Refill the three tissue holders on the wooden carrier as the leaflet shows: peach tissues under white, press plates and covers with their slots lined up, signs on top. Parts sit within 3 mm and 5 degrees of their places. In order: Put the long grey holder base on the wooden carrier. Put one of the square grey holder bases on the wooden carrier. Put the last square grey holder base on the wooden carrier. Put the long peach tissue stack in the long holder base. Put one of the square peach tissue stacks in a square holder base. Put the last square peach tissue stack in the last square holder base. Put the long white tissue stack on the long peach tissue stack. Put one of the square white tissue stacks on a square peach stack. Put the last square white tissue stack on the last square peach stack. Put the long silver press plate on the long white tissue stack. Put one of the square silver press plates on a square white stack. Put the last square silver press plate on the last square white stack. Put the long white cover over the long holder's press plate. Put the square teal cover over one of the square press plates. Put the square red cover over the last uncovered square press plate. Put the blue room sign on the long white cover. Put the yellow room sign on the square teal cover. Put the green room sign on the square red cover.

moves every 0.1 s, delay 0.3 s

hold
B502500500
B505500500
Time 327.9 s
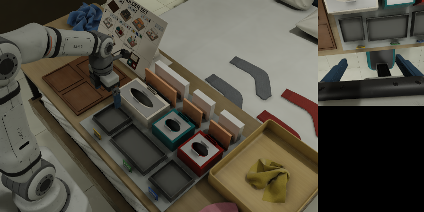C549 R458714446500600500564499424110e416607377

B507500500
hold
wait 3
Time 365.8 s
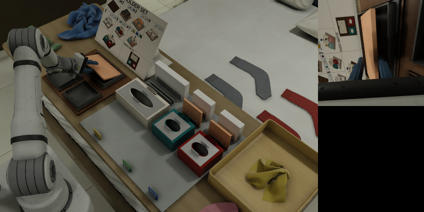C549 R428771546562557554458582462032e399663457

R494494493
R492492492
R489489491
R491491493
hold
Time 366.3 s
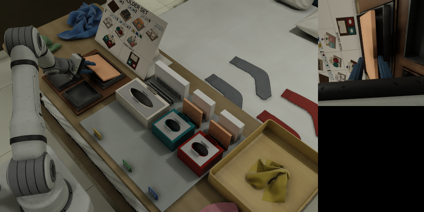C549 R425769543562557554457582462032e397661456

hold
hold
R500500499
R503496498500502501500
R508488495501505502500
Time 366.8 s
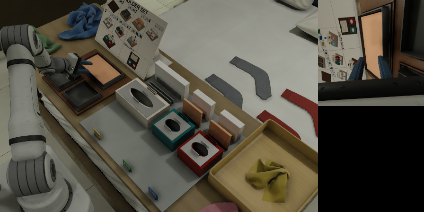C549 R422766541562557554458582462032e395658454

R520482489503512505497
R535484480505521508500
R547488473507528511500
R552491469508531512500
R553492468508532512500
R553493468508533512500
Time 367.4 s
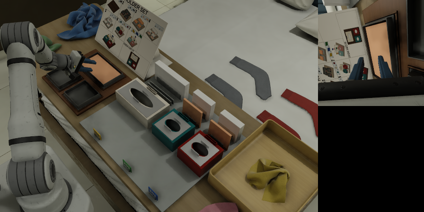C549 R429761536566559546447580473029e399653451

R552493469509534512500
R551493469509534511500
R549493469509534511500
R548494470510534510500
R547493471510534510500
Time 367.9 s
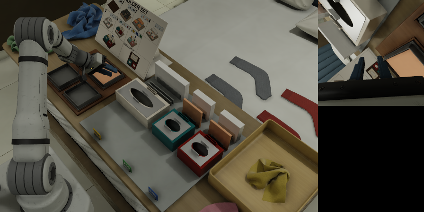C549 R456757520570569517429567521029e413646448

R546493472510533509500
R545493473511533509500
R544494473511534509500
R544494474511534509500
R544494474511534508500
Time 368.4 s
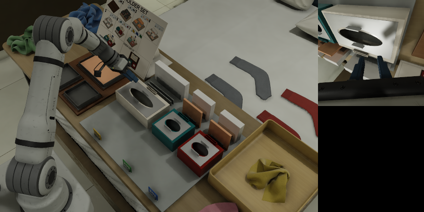C549 R480753504559580491446547570029e429643443

R543493475511533508500
R543493475512533508500
R544494476512533508500
R544494476512534508500
R544493477513533509500
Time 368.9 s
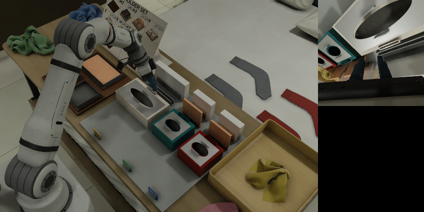C549 R502750491537591480492525596029e445642436

R544492478513533509500
R543493478513532508500
R542495480512531507500
R534499483510525506500
R523506489506517505500
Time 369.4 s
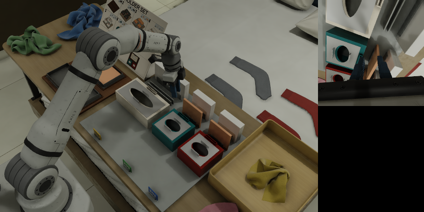C549 R523747478512598487545506589029e462643426

R511509495503509502500
R504506498
hold
R500499499
hold
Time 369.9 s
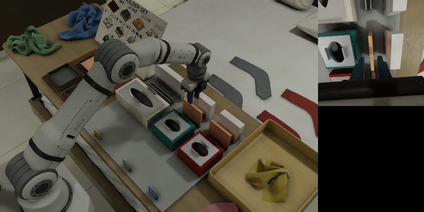C549 R538748471500600499575500566029e473647419

R500501501
R500508500
R500515500
R500520499
R500520500
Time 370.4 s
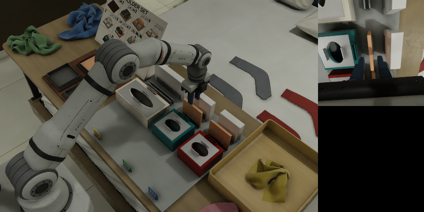C549 R538749471501600499576500565029e473647419

R500519499
R500515500
R500509500
hold
hold
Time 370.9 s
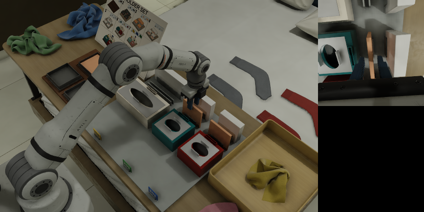C549 R538758471501600499575500566029e476651421

R500499500500500500472
hold
hold
hold
hold
hold
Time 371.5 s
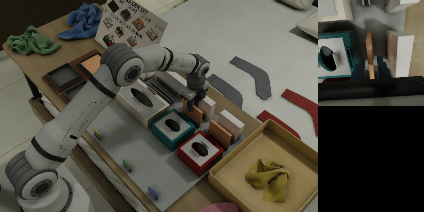C549 R538760471501600499575500566023e476652421

hold
hold
R500490500
R499478500
R497463500500499500500
R491455501499496500500
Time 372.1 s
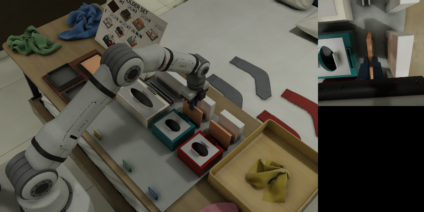C549 R538760471501600499575500566008e476652421

R479455504496489498500
R465461507493483497500
R454472509491477496500
R449482510490474496500
R447491511489472496500
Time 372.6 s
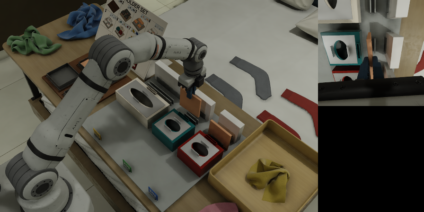C549 R533741472503600496569501573008e470643419

R446495512489472495500
R446498512489472495500
R447499512489472495500
R447501513489472495500
R447502514490471495500
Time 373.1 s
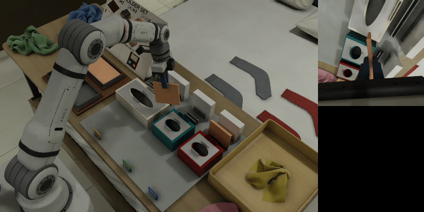C549 R507734478516597482530512595008e452633422

R447502515490470495500
R448502516491470495500
R448503518491469494500
R448504519491469494500
R448505519491469493500
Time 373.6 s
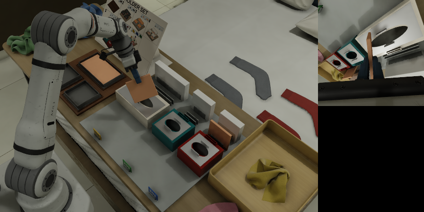C549 R481734486535591478482530594008e435629426

R449506520492469493500
R449506522492469493500
R449506523492470493500
R449507523493470492500
R449508524493470492500
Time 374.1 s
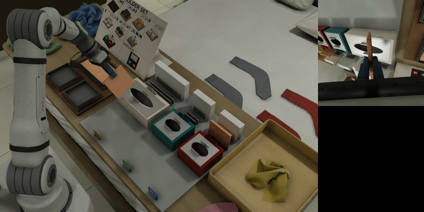C549 R455737496555583489442548566008e418629431

R449509525493471491500
R449509526494472491500
R449510527495472491500
R449510528496473491500
R450511528496474490500
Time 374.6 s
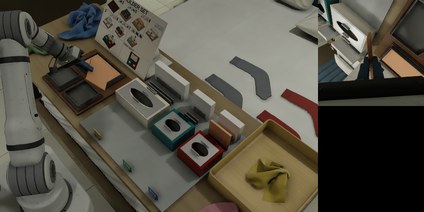C549 R429741509567573510427564523008e402633435

R450512528496474490500
R449512528496474490500
R450513528496475490500
R454519525497477491500
R461523521497481492500
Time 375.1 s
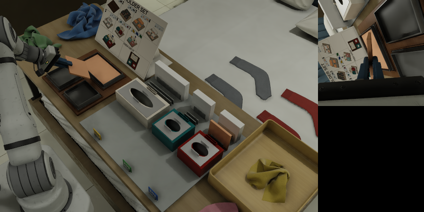C549 R404746524568564536437576484008e387641440

R475523514498487495500
R487519507499493498500
R497512502
hold
hold
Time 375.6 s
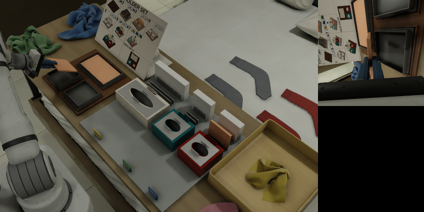C549 R385756535562558554456582462008e375653445

hold
hold
R501505501
R501510501
R501514501501500499500
R501513501
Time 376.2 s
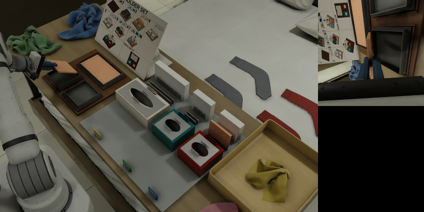C549 R385758535561558554457582462008e375655446

R501511500
R500508501
R500506500
R500504500500500500524
hold
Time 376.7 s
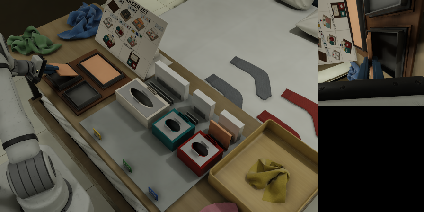C549 R385764535561557555457582462008e374659448

hold
hold
hold
hold
R500501500
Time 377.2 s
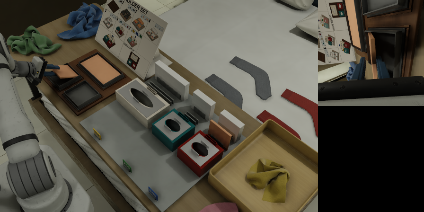C549 R385766535561557555457582462028e374661449

R499504499
R499507499
R498509498
R499509499
R499509499
R499507499
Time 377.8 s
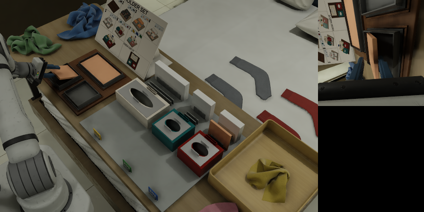C549 R385767535561557555457582462032e373662449

R496501496
R493495494
R492493493
R493494494
R492492492
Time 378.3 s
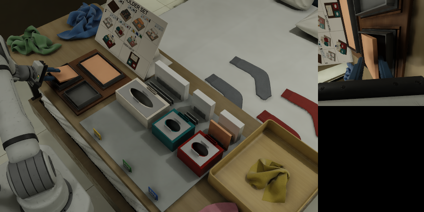C549 R384771534561557555457582462032e372664450

R490490490
R492492492
hold
R500500500
hold
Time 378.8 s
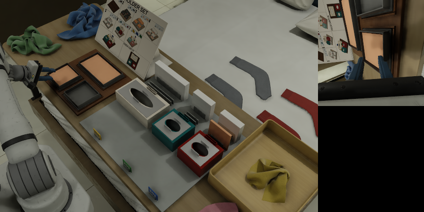C549 R380767530561557555457582462032e370660446

hold
R506492498500502501500
R514485494500505502497
R529483487500511503500
R542487480500517505500
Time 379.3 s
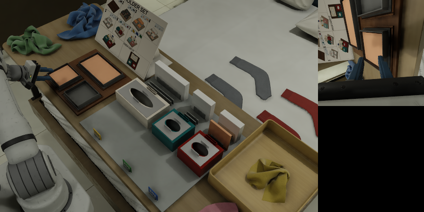C549 R379766530561557555457582462032e369660446

R552492476500521506500
R556494473500522506500
R556495473500523506500
R555495473500523506500
R555495473500523506500
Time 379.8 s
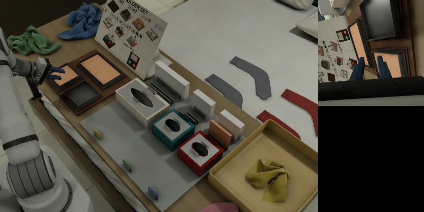C549 R397760521568562539443578475029e377651444

R555495473501523506500
R555495473501523505500
R554496473501524505500
R554495473502525506500
R553495473503525506500
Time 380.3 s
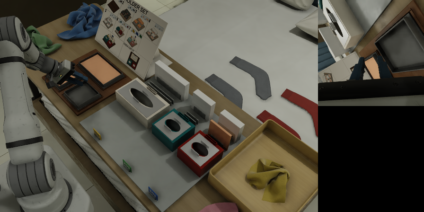C549 R425757507571569512430571502029e393644443

R553495473504526505500
R552495474505527505500
R552495475505527505500
R552495475506527505500
R552495475506527504500
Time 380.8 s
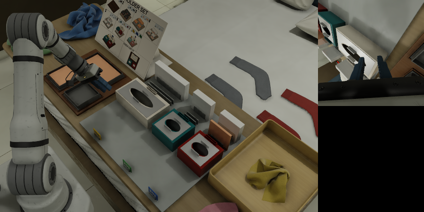C549 R451755492563576486432564536029e411639441

R551495475506528504500
R551495475507528504500
R551495476508528504500
R551495476508528503500
R552495477508527503500
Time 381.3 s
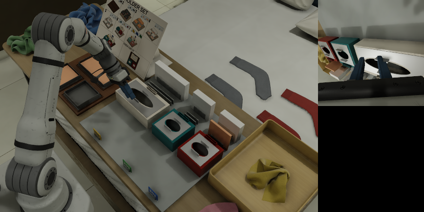C549 R477753479545583468454553571029e430636437

R552495477509527502500
R552495478510527502500
R551495478510526502500
R552495479510525502500
R552495479511525501500
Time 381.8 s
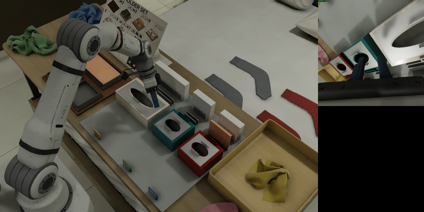C549 R503750467523591465492538592029e449637429

R553495480511524500500
R553495480511524500500
R553495480511524500500
R554494480512524500500
R553495480512523500500
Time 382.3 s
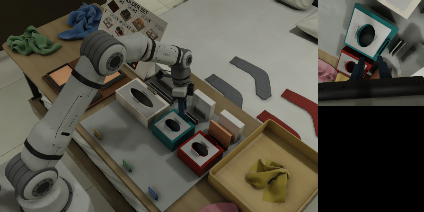C549 R529748455508597476532521592029e465639419

R552496481511523500500
R547499483510521500500
R534504488507515500500
R520509492504508500500
R508508497502504500500
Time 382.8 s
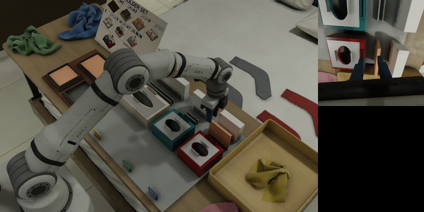C549 R556746445501600494568504573029e480646408

hold
hold
hold
hold
R500507500
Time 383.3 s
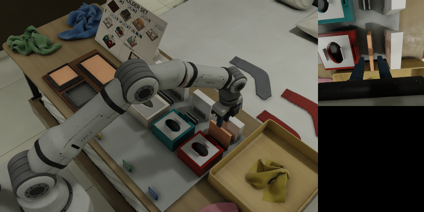C549 R563749442500600499576500565029e487652405

R500515500
R499521500
R500521500
R499519499
R500515500
R500508500
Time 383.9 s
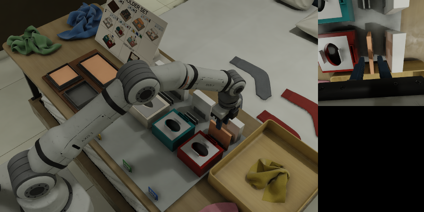C549 R563754442500600499576500565029e488654406

R500503500
hold
R500500499500500500472
hold
hold
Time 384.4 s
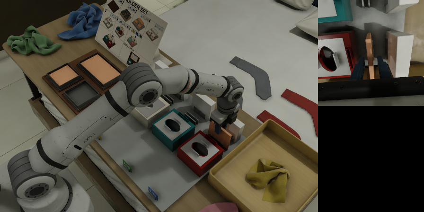C549 R563760442500600499576500565029e489657406

hold
hold
hold
hold
hold
R499490500
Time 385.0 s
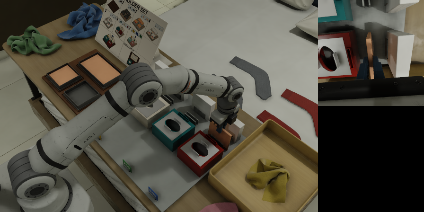C549 R563760442500600499576500565009e489657406

R499478500
R498462501500499499500
R495453502498497499500
R485451504495493499500
R473455507492488498500
R461465511489483497500
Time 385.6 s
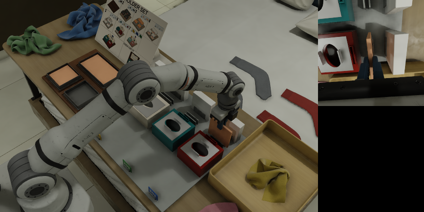C549 R563752442501600499576500565008e487653405

R453475513487479496500
R450486515485476496500
R448492516484476496500
R448498516484476496500
R448501516485475496500
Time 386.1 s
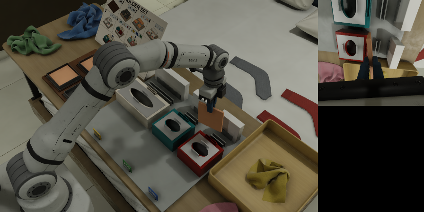C549 R549732446507599486559508581008e472638408

R449503516486474496500
R449503517486473495500
R449505518486472495500
R450505518487472495500
R450506518487471495500
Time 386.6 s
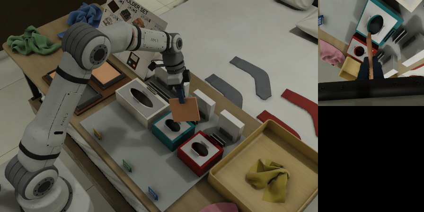C549 R523731455525591467521529594008e454630415

R450506519488470495500
R450508520488470495500
R450508521489470495500
R450509521489469495500
R450509522490469495500
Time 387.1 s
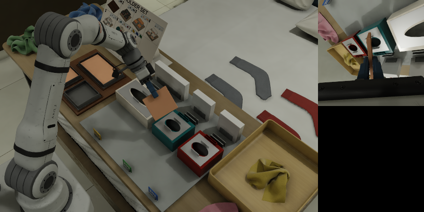C549 R498734465550579466478550584008e437626422

R449510522491469494500
R449511523491469494500
R449512523491469495500
R449512523492470495500
R448512522493471495500
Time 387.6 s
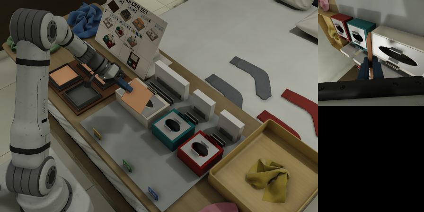C549 R473738477571568485446567551008e421626427

R447513523494471495500
R447515523494472495500
R447515523494472495500
R447515523494472495500
R447515522494472495500
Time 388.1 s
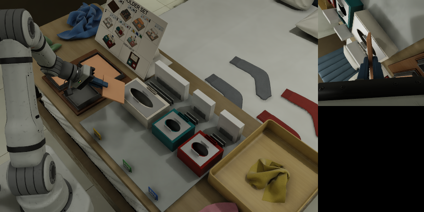C549 R446744489578561516437577509008e405629431

R449516521495474495500
R454516519495476496500
R468517513497483498500
R483515507498491499500
R494510503
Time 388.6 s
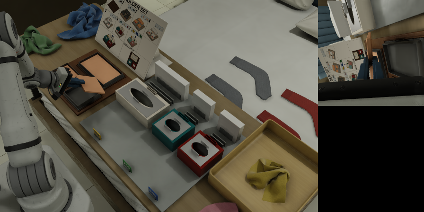C549 R420752501568558545449582473008e391635435

R498504501500499500500
R500500500
hold
hold
hold
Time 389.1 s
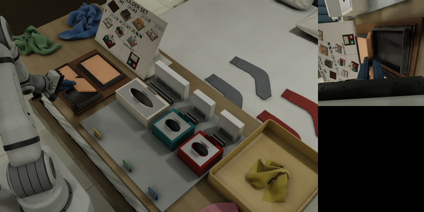C549 R410758505562558554456582462008e386639437

R501505500
R501511500
R501514501
R501513501
R501511500
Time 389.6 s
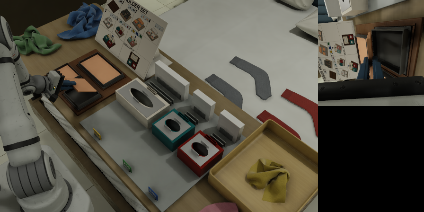C549 R411759505561558554456582462008e386639438

R501509500
R500506501
R500503500500500500524
hold
hold
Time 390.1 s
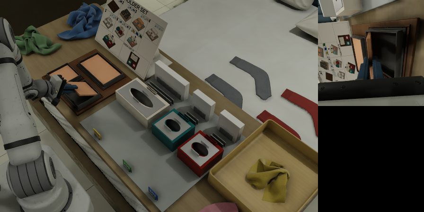C549 R411765505561558554456582462008e385644442

R500500500
hold
hold
R500500500
R499504499
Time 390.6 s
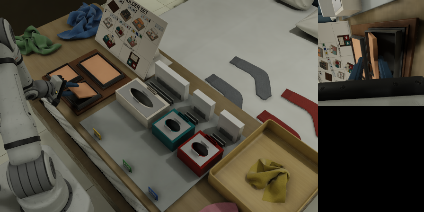C549 R411766505561558554457582462032e385645442

R499508499
R498509499
R498508499
R499508498
R499508498
R496502497
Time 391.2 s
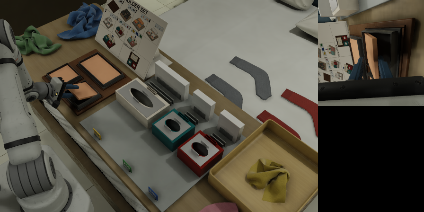C549 R410769505562558554456582462032e384646443

R493496495
R493493493
R493493493
R492492492
R489490490
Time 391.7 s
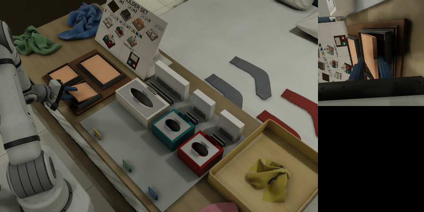C549 R408770503561558554456582462032e383648444

R492492493
hold
hold
R500500500
hold
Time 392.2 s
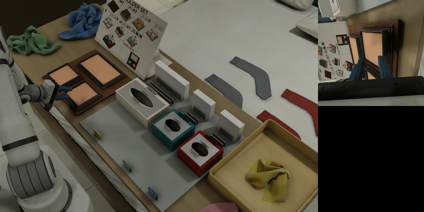C549 R404766499561558554456582462032e380644440

R502495500501501500500
R508487501502505501500
R519482502505512503517
R533482504508522505500
R543486506511529506500
